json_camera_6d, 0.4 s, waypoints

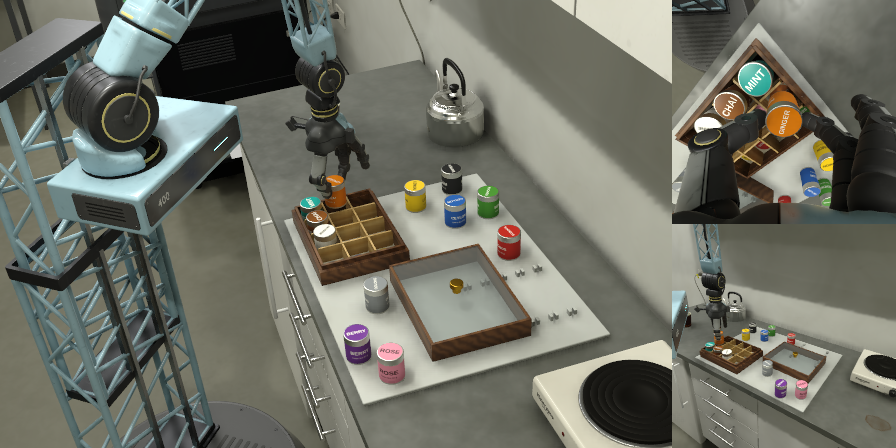R -4 -99 2039, 11 79 61, 49 -57 66, 43, tips 0 -35 175, 30 96 176, 0 32 178, -30 95 176. Base. Camera 1204, -10 -82 -57
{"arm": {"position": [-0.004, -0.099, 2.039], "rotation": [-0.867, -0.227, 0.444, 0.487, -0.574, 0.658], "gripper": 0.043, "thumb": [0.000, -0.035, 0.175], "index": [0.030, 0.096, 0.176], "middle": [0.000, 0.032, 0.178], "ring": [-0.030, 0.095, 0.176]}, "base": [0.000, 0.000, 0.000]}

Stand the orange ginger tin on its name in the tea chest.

{"arm": {"position": [-0.001, -0.069, 2.059], "rotation": [-0.867, -0.227, 0.444, 0.487, -0.576, 0.657], "gripper": 0.029, "thumb": [0.000, -0.021, 0.172], "index": [0.030, 0.095, 0.176], "middle": [0.000, 0.009, 0.171], "ring": [-0.030, 0.095, 0.176]}, "base": [0.000, 0.000, 0.000]}
